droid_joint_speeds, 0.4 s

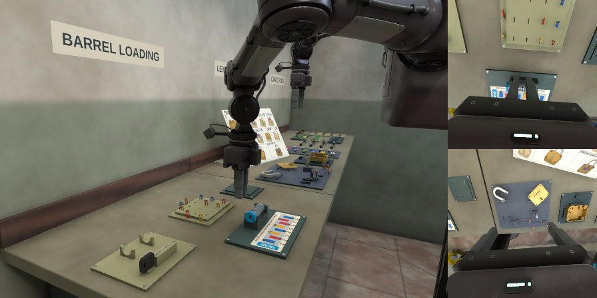R joints -19 132 24 117 -70 34 139, 417 -315 287, 0 0 -100, 0 -100 0, 110. L joints 95 49 -111 109 -73 -2 147, 437 214 83, -1 0 -100, -2 -100 0, 13. Torso joints 790. Base. Camera 185 856 325, 42 -89 -19, -90 -43 3

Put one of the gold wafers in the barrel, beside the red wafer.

[0.00, -0.01, 0.00, 0.02, 0.00, -0.02, 0.01, 0.00, -0.13, -0.58, -0.03, -0.84, 0.09, 0.23, -0.22, 0.88, 0.006, 0.000, 0.000, 0.000]
